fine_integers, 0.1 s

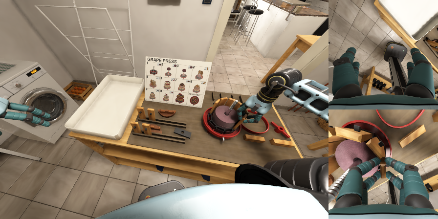R 322 -479 1013, -1 0 -100, -89 -46 0, 6, tips 19 -11 130, 19 11 130, -19 12 131, -19 -11 131. L 401 380 1151, 0 0 -100, 27 -96 0, 112, tips 19 66 131, 19 -66 131, -19 -66 131, -19 66 131. Base. Camera 125 -19 1462, 60 -15 -79, -25 -97 0
32156,-47947,101331,26852,-16303,-126,596,1888,-1144,13039,1857,1072,13044,-1857,1174,13064,-1857,-1069,13089,40100,37954,115133,31117,4245,72,11170,1856,6610,13104,1857,-6609,13104,-1857,-6609,13104,-1857,6613,13101,0,0,0

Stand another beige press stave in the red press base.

32129,-47922,101020,26859,-16305,-101,0,1883,-138,12634,1857,-725,12094,-1857,-638,12149,-1857,736,12185,40083,37952,115143,31113,4242,74,11170,1856,6610,13104,1857,-6609,13104,-1857,-6609,13104,-1857,6613,13102,8,11,3
